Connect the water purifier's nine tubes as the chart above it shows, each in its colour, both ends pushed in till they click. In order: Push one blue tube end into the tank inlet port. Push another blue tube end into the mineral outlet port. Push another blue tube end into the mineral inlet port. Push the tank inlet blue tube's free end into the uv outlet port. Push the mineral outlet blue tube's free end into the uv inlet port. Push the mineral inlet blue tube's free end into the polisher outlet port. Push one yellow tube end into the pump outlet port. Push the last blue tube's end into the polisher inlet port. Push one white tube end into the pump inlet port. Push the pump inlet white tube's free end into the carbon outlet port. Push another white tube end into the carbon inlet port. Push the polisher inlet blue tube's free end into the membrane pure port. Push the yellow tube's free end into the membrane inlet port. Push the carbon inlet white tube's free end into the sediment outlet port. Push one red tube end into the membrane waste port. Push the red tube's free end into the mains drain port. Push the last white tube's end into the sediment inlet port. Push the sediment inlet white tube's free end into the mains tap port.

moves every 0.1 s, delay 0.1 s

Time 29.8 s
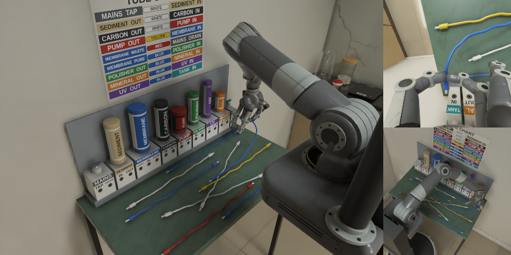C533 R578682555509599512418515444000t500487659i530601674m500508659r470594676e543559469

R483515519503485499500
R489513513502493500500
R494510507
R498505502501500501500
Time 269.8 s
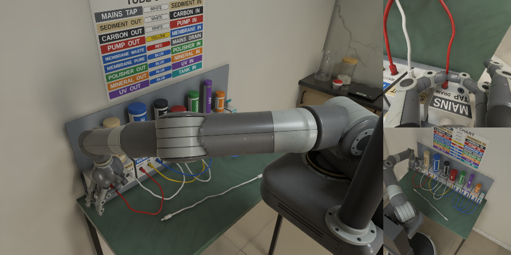C533 R430690442502598521435517426000t500488660i530593677m500509660r470604673e498579372

Rt500508494i500504498m500489493
R501500499t500502496i500514493m500496496r500515490
Rt500495498i500523487m500505499r500521484
Rt500493498i500521487m500508500
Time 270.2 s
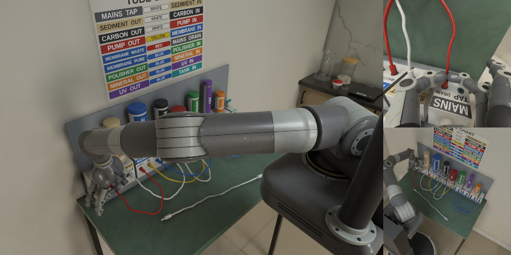C533 R430690442502598521435517426000t500487659i530601673m500509660r470608670e498579372

R501500500t500493499i500516489m500509501
Rt500496500i500511491m500505501r500508493
Ri500507494m500501500
Rr500503497
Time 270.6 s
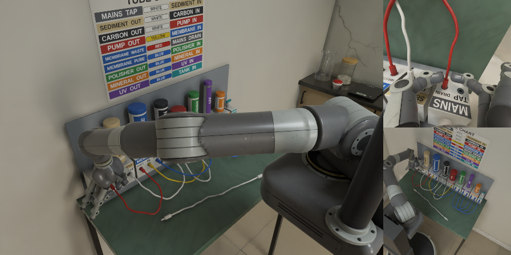C533 R430691442502598521435517426013t500481657i530622659m500517660r470620661e498579372

Rr500505496
R501499499
Rr500503497
R502497498r500504496
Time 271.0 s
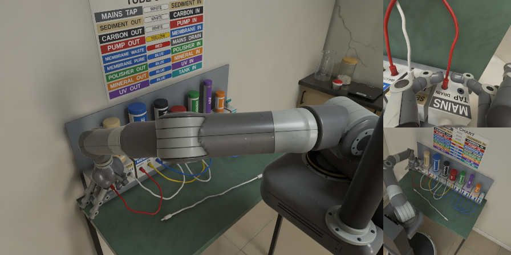C533 R431690442502598521435517426013t500481657i530624657m500517660r470622659e498579371

R506491493500499500500
R510482486500498500500
R520479482499493500500
R532482483497483500500
